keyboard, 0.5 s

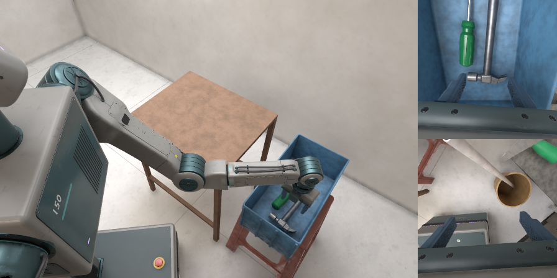R 93 920 88, 0 100 0, 10 0 -99, 110. L 297 900 453, 1 100 0, 72 0 -69, 72. Camera 1486, -1 77 64, 100 1 0

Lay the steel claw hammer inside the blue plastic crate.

L> a1 r76 s1 z38
